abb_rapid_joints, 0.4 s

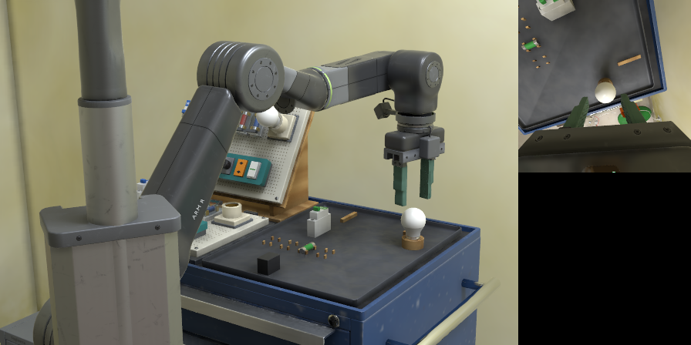R joints 66 49 38 0 93 -83, 270 -625 103, 0 0 -100, 30 -95 0, 56. Torso joints 421. Base. Camera -986 140 547, 90 -34 -26, -36 -93 -2
MoveAbsJ [65.7,49.1,38.0,-0.1,93.0,-83.2], vmax, fine, tool0;
g_MoveTo 55.9;
Set_torso [420.5];
Set_base [0.0,0.0,0.0];

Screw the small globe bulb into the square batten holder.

MoveAbsJ [65.8,49.3,39.3,-0.2,91.4,-83.7], vmax, fine, tool0;
Set_base [-0.1,0.2,0.0];
